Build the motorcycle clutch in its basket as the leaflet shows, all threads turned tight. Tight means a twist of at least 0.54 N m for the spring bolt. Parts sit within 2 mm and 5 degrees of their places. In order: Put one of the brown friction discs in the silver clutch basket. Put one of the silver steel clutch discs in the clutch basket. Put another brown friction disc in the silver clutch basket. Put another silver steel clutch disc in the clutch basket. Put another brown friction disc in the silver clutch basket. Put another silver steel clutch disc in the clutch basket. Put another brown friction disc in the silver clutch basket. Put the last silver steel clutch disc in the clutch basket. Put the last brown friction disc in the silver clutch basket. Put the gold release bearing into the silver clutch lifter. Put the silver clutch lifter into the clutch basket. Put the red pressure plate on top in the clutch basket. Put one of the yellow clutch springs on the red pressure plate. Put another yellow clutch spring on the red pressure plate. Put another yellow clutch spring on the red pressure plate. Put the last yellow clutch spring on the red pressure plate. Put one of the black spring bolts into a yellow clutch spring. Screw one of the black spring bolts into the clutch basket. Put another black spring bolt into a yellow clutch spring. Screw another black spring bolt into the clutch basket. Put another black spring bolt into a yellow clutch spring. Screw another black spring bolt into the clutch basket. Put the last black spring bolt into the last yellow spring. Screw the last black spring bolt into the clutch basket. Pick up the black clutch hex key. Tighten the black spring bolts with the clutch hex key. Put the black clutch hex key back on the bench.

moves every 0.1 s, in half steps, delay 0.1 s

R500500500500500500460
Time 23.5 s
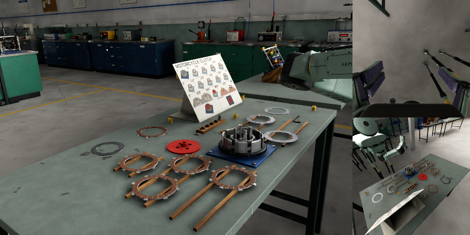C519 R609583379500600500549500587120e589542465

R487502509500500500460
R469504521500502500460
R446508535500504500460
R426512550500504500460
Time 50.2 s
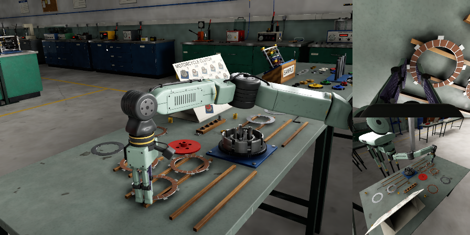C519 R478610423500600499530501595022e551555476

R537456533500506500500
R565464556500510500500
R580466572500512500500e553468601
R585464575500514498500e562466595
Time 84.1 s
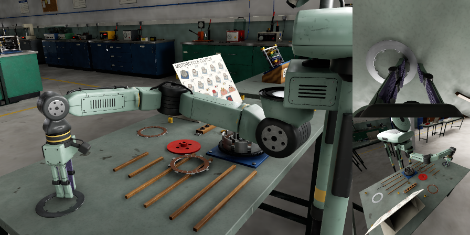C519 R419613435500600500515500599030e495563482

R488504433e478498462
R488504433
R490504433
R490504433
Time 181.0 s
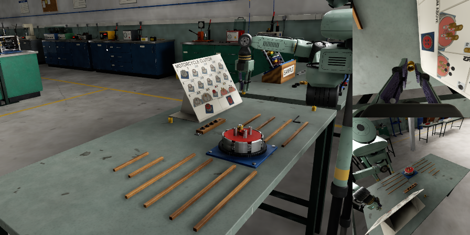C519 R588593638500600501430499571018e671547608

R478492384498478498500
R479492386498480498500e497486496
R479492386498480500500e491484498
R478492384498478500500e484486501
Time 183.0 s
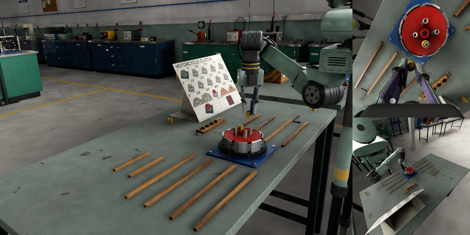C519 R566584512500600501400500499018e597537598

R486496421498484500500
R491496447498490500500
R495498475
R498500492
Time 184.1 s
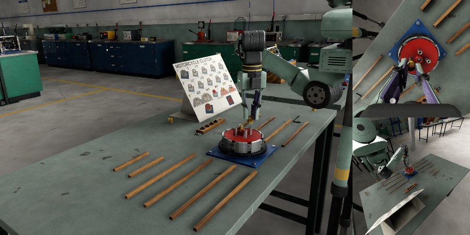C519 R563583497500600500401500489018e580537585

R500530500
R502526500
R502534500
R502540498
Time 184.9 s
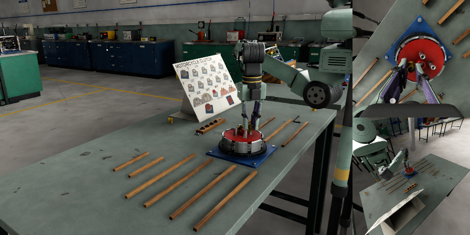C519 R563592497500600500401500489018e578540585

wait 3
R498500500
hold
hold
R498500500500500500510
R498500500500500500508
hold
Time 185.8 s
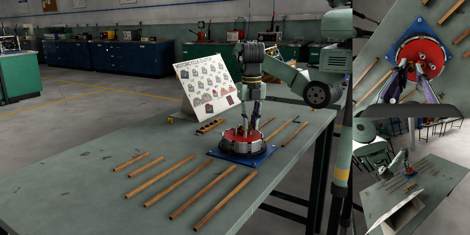C519 R563592497500600500401500489022e578540585

hold
hold
hold
R500492500
R500478500e506488499
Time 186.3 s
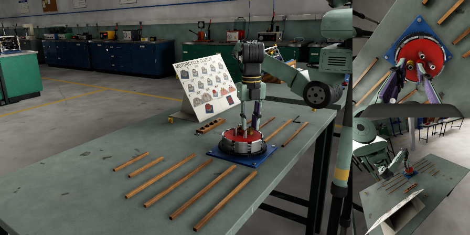C519 R563591497500600500401500489026e578540585

R500472500e507484496
R500474500e505486497
R500480500
hold
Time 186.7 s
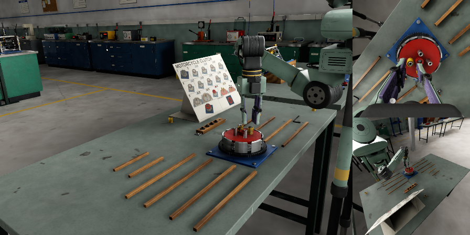C519 R563586497500600500401500489026e579538585

hold
hold
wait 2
R484502520500518500510
R463504540500538500500
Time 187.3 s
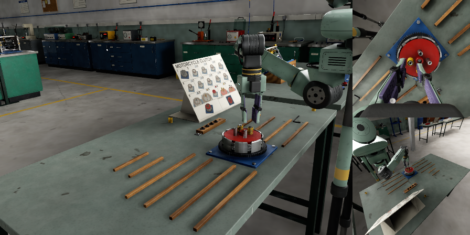C519 R563586497500600500400500491026e581537586

R445506562500558500500
R432508577500574500500e533520540
R424510587500584500500e532522538
R419512592500588500500e537506531
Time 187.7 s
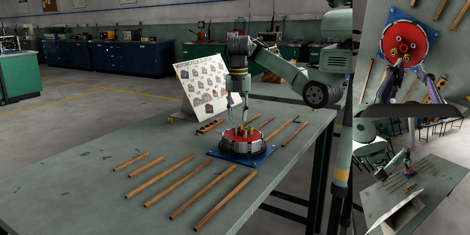C519 R552587509500600500405500530036e586539592

R419510594502588502500e535492521
R419510592502588502500e529486512
R420510590500586502500e514500509
R421510592500586502500e500522510
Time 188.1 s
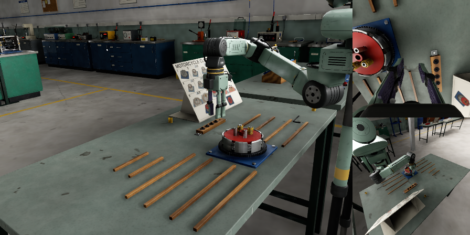C519 R534589529501600499443501582036e593539597

R421510592502586502500
R418512590502588502500
R418510590502588502500
R420510588500586502500e478498484
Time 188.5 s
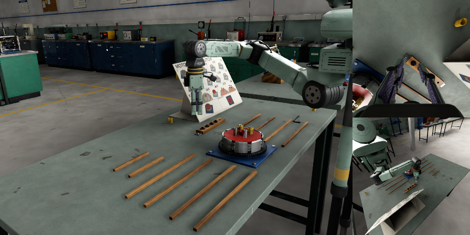C519 R515592552500600500514500599036e591543597

R420510590500586502500e471498479
R420508588502584502500e464504475
R423508585502582502500e457510470
R430510578502576502500e454514466
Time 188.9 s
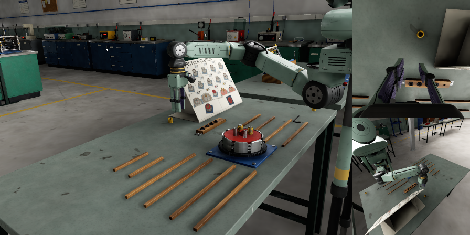C519 R498594571501600499571500571036e583544592

R443508561502560502500e459514468
R461504539503540504500e470508475
R480502520503520504500
hold
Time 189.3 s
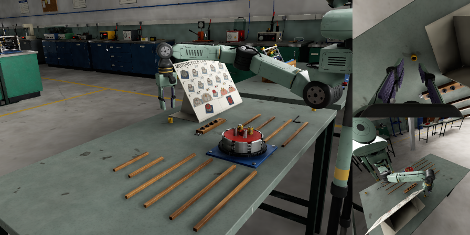C519 R487596583501600500592499539036e577546587

hold
hold
R498498498500500500500
hold
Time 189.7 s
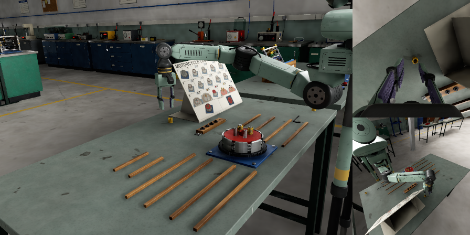C519 R487596583500600500593500537036e576546586

hold
hold
R508516500
R515532501
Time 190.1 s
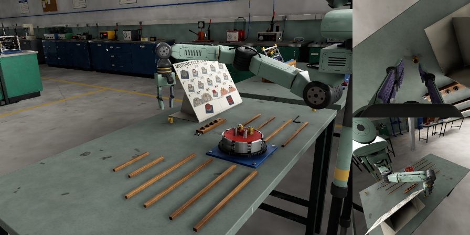C519 R486595583500600500593500537036e576546586

R516540501
R514540499
R508534500
R504528501
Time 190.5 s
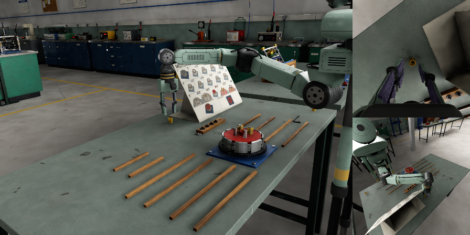C519 R490603583500600500593500537036e579549591

R502526500
R500522500e500504502
R500512500
R500504498
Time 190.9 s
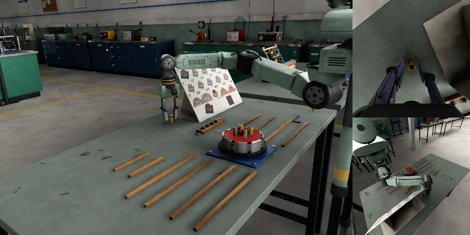C519 R490609584500600500593500536036e580551592

hold
hold
R500498500500500500474
hold
hold
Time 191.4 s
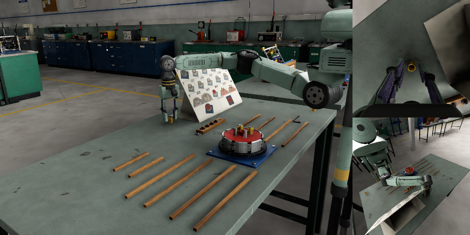C519 R490610583500600500593500537036e580551592

hold
hold
hold
hold
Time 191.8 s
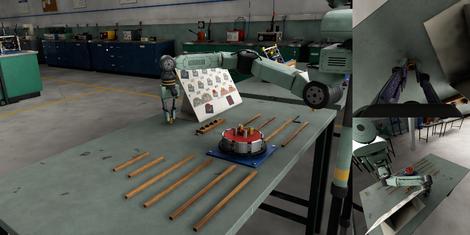C519 R490609583500600500593500537018e580551592

hold
hold
hold
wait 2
R501480496
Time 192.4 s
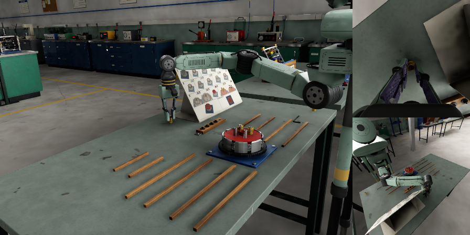C519 R490609583500600500593500537018e580551592

R503462483
R508464449
R513476414e500476490
R515480393e497472484
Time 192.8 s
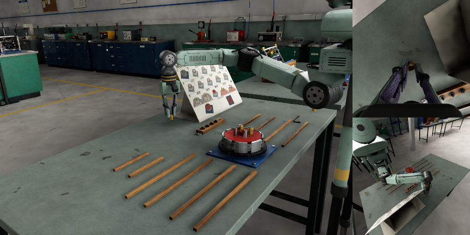C519 R492602573500600501593500537018e580547591

R518478386e492474481
R519478382e487478476
R517480384498502498500e479496476
R518480386e472508475
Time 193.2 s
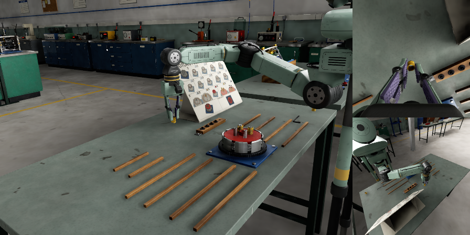C519 R496598547500600500593500536018e577543586

R518480386e471498467
R518480386e471486457
R519476382e470484451
R518478386e471484449
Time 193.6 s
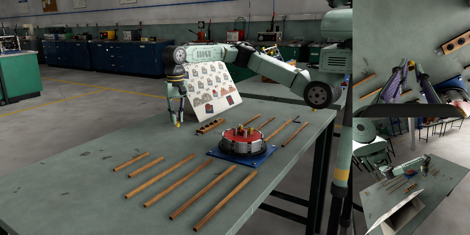C519 R499594525500600500593500536018e573542580

R517480384e468490443
R516480387e462510442
R517478384
R519478382
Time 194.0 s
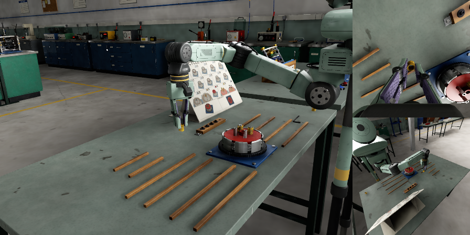C519 R504588496500600500593500536018e563541563

R518478388
R516480389
R514482399
R513486422e492488442
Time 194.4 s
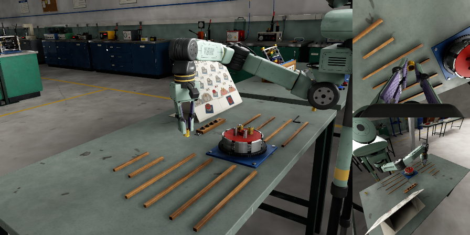C519 R507585475500600500593499536018e559540550

R508490449
R505496474
R501500494
hold
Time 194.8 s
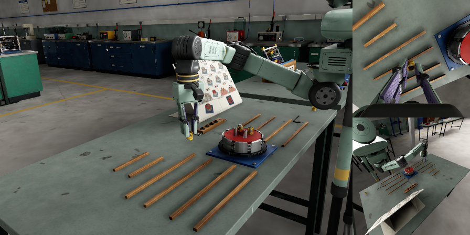C519 R509583466500600500593500536018e557538540

hold
B499499499
B492496493
B480491483
B467485471
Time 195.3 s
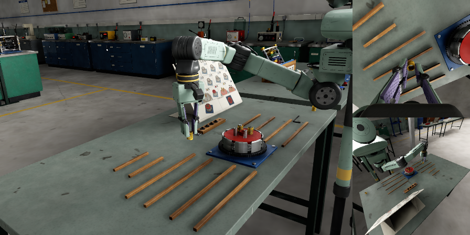C519 R510583468501600500594500534018e562538542

B456480461
B449476454
B447476452
B448477453
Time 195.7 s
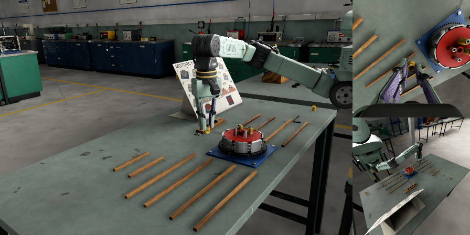C519 R526583481500600500597500525018e583538549

B454479459
B464483468
B476489478
B491496491
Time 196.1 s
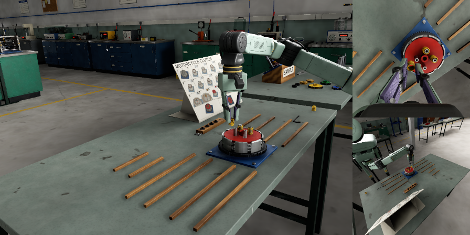C519 R548582495500600500599500512018e613538555

hold
R496504501
hold
hold
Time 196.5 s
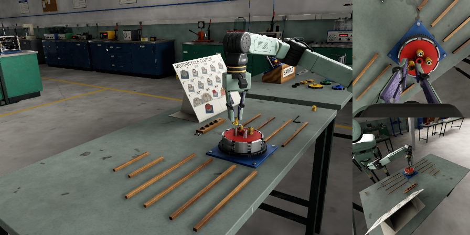C519 R550583496500600500599500511018e616538556

hold
hold
R500500498
R499500496
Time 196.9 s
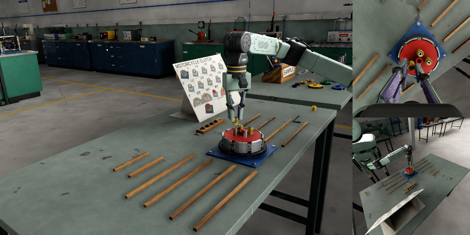C519 R550583496500600500599500511018e616538556

hold
hold
hold
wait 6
R500514498
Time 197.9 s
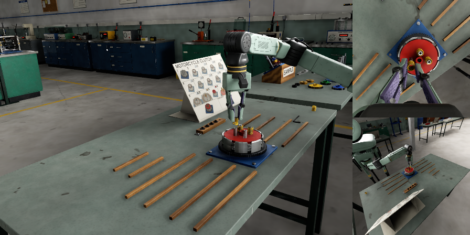C519 R550583496500600500599500511018e616538555

R500528498
R500532500
R500528500
R500528500
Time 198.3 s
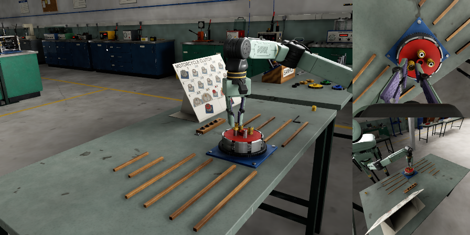C519 R550588495500600500599500511018e615540556

R500526500
R500516500
hold
hold
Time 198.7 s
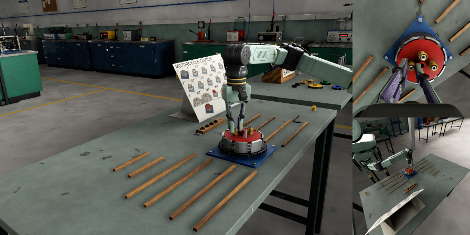C519 R550593495500600500599500511018e615543558

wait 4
R500500498
hold
hold
hold
R498500500500500500510
R498500500500500500508
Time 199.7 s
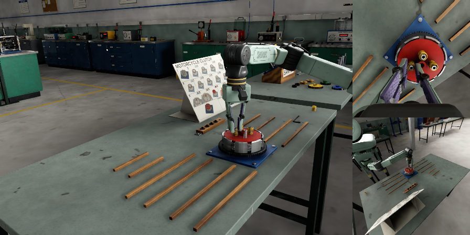C519 R550593495500600500599500511018e615543557

hold
hold
hold
hold
R500492500
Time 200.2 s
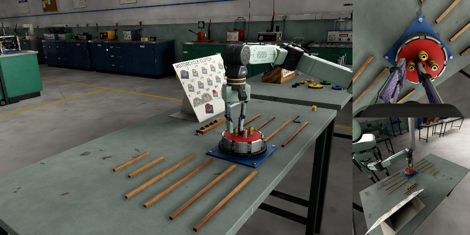C519 R550593495500600500599500511026e615543557

R500478500
R502468500e505480493
R502468500
R500476500
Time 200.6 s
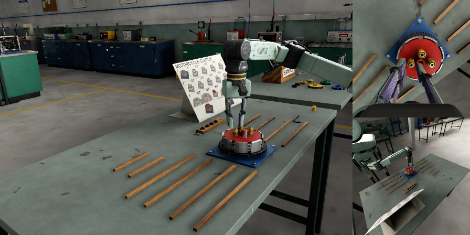C519 R550588495500600500599500511026e615541556

hold
hold
hold
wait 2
R518502517500502500510
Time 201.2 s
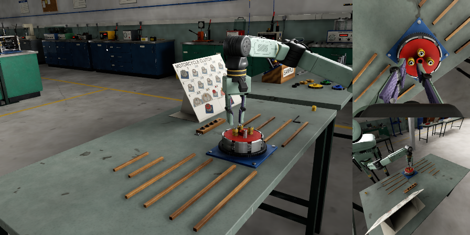C519 R550586495500600500599500511026e615540556

R538502535500506500500
R558504555500510500500e545486570
R573506569500514500500e558490584
R583506577500516498500e560516594
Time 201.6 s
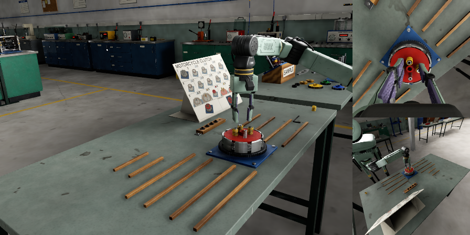C519 R560587504499600500600501505036e621538565

R583506579500516498500
R586508582500516498500
R588508580500516498500
R588508580500518498500
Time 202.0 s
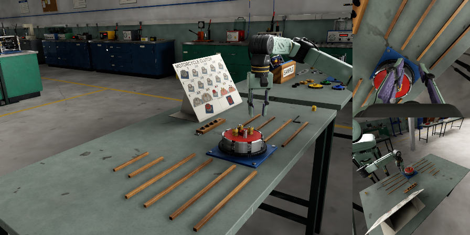C519 R581588524499600500600501492036e642541590

R586508581499518496500e598504562
R588508582501516496500
R586506581502516498500e612504549
R585506579500516498500e620500539
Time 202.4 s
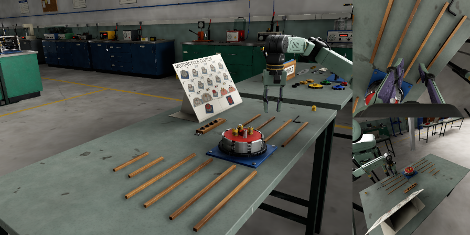C519 R599590541499600500598501479036e665542603

R586506581500516498500e623508532
R586506581500516498500e619522525
R586508582500516498500e622528516
R588508582502516498500e626528507
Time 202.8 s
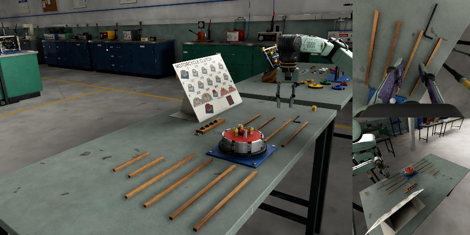C519 R616591556499600499595501469036e686544608

R588506582502516498500e629518492
R585506579500516498500e632504475
R588508582500516498500e632494459
R586508582500516498500e620508457
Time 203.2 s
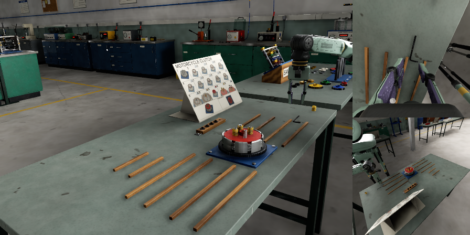C519 R637593577499600499590500456036e723549604

R583506579502516498500e608506451
R586506581502518498500e604496440
R588506580502516498500e590508443
R581506575500514500500e574502442
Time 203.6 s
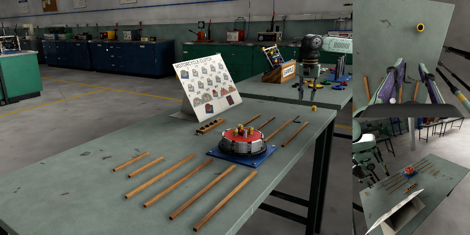C519 R654594592500600500584500446036e740550595

R573506569500514500500e560488443
R558504554502512498500e541492459
R540504537502508498500e522504479
R519502521e511504492
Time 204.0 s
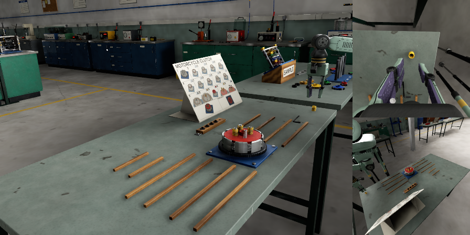C519 R669596606500600499579500438036e755551583

R506500507
hold
hold
hold
